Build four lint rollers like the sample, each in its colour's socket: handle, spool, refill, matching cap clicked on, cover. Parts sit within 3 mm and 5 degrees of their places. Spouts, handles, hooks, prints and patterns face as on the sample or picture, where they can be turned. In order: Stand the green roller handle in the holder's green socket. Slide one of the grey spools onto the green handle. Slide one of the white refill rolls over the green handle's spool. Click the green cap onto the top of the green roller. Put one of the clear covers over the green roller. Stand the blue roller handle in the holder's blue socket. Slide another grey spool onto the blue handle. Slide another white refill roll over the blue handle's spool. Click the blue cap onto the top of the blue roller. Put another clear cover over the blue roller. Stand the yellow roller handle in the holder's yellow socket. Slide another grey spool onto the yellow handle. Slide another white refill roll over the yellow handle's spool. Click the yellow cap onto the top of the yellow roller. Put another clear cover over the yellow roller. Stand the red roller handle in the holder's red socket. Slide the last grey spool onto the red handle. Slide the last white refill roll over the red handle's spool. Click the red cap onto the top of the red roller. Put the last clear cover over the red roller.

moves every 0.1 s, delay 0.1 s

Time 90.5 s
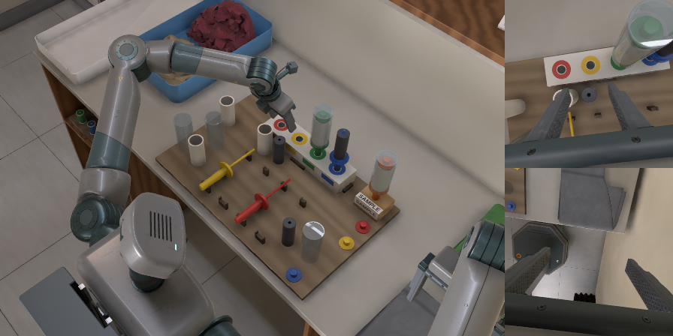C552 R587747352499600500568500427128e544712286 L522816536526594523568500426064e420751531

L452511546
L452510546
L451510546
L451510546e459515499
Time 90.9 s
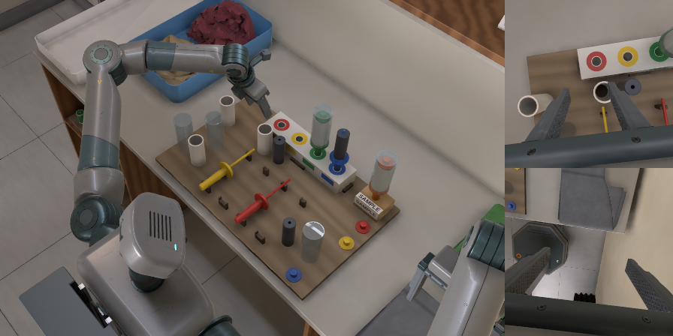C552 R587747352499600500568500427128e544712287 L504820553526594523568499426064e402758533

L452510546
L457510542
L464512535
L476513523
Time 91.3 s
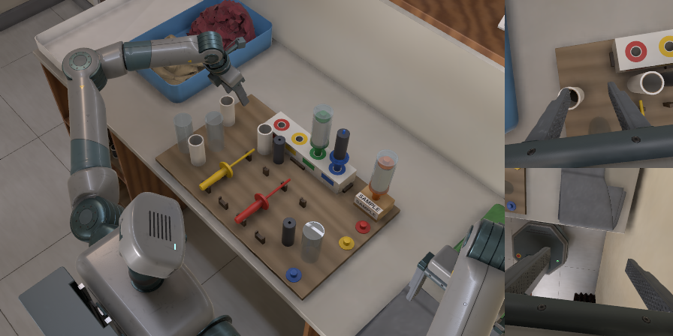C552 R587747352500600500568500427128e544712287 L487824570526594523568499426064e388764533

L486512512
L494508504
hold
hold
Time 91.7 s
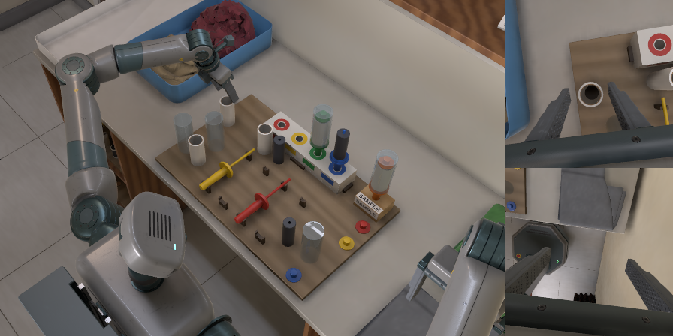C552 R587747353500600500568500427128e544712287 L481829576526594523568500426064e383768532

hold
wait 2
L501499498
L502498498
hold
